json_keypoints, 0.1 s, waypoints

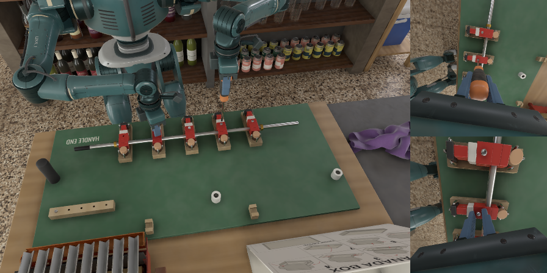R 422 0 891, 0 0 -100, 99 16 0, 16. L 456 222 1056, 0 1 -100, 97 -23 0, 29. Base. Camera 1068 -27 1655, -59 18 -79, 29 96 0
{"right": {"points": [421.6, 0.5, 1010.8, 404.1, -2.5, 890.8, 439.4, 3.3, 890.8]}, "left": {"points": [456.1, 221.0, 1175.9, 479.7, 216.2, 1055.8, 432.1, 227.3, 1056.0]}, "base": [0.0, 0.0, 0.000]}

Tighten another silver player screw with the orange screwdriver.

{"right": {"points": [422.9, -0.1, 1010.8, 407.2, -8.5, 890.8, 438.8, 8.3, 890.8]}, "left": {"points": [456.6, 221.2, 1175.3, 466.0, 219.7, 1055.3, 446.6, 224.3, 1055.4]}, "base": [0.0, -0.2, 0.000]}
